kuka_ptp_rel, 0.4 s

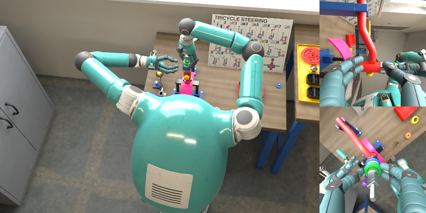R joints 123 26 -65 90 96 -101 -147, 433 92 313, 0 0 -100, -52 -85 0, 35, tips 0 -27 145, 12 24 146, -12 26 147. L joints 76 84 -84 101 24 54 -140, 468 164 222, 14 -99 0, 0 0 100, 42, tips 0 30 146, 12 -29 146, -12 -29 146. Torso joints 367. Base. Camera -630 -194 1704, 48 21 -85, 29 -95 -7

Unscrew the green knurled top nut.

R: PTP_REL {A1 1.08, A2 0.46, A3 -1.57, A4 -0.01, A5 1.21, A6 1.32, A7 43.12}
R: GRIP(36.4)
R: SET_index({index_x 0.0, index_y 1.7, index_z 0.1})
R: SET_middle({middle_x 0.0, middle_y 1.2, middle_z 0.1})
L: GRIP(42.2)
